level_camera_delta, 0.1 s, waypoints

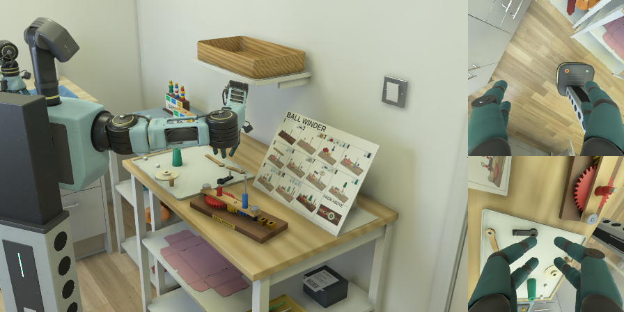R -35 680 1607, -21 97 -8, -58 -19 -79, 24, tips 19 -21 131, 19 20 131, -19 20 131, -19 -20 131. L -798 574 1744, 0 100 0, 94 0 -34, 112, tips 19 66 131, 19 -66 131, -19 -66 131, -19 66 131. Base. Camera 1620, 0 40 92, 100 0 0

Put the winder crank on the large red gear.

R510530550500594487499t500500500i500500500m500500500r500500500 L499501501 B500500500
